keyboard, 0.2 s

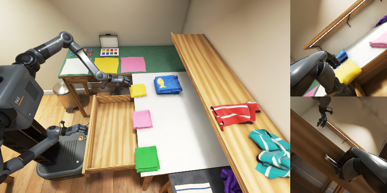R -399 1018 484, 72 69 8, 68 -72 8, 0, tips 17 45 121, 24 55 123, 6 53 123, -14 58 120. L -116 848 799, 52 85 5, -85 52 -8, 60, tips 17 -8 124, 27 -85 124, 6 -85 124, -16 -85 121. Base. Camera 1721, 4 77 64, 100 -5 0

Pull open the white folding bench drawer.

R> a5 s2 L> x1
